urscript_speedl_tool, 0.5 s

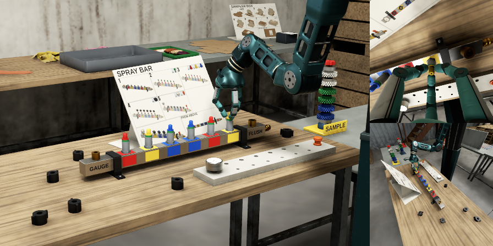R 152 528 1904, 0 100 0, 97 0 -24, 16, tips 0 -17 152, 14 8 152, -14 8 152. Base. Camera 647, 0 28 96, 100 0 0

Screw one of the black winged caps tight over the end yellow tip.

speedl(in_tool([0.001, 0.002, -0.024, 0.00, 0.00, 0.02]), a=5)
rq_move(182)
set_thumb([0.000, -0.025, 0.000])
set_index([0.022, 0.011, 0.000])
set_middle([-0.022, 0.011, 0.000])
set_base([0.000, 0.000, 0.000])
